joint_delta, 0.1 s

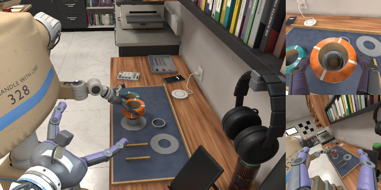R joints 51 79 -42 111 -22 51 -168, 378 -229 529, 16 98 -7, 90 -17 -39, 126, tips 0 -74 146, 0 74 147. L joints -26 -7 9 121 18 -43 85, 343 402 127, 69 34 -63, 44 -90 0, 110, tips 0 63 147, 0 -63 147. Torso joints 593. Base. Camera 532 -587 850, -12 83 -54, 99 15 1

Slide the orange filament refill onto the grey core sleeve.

L498504503466486533520486t500469501i500548497 B500500500
